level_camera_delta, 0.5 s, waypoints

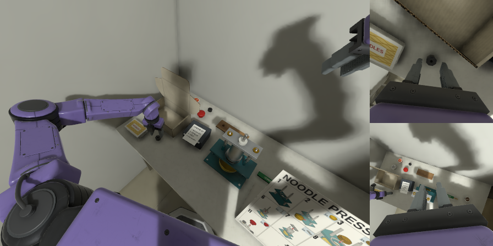R 336 163 283, 11 86 49, 98 0 -22, 28. L -154 637 423, 0 100 -1, 96 -1 -28, 46. Base. Camera 693, 0 79 62, 100 0 0

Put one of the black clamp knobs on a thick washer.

R500500500 L500539500500500500500 B500500500
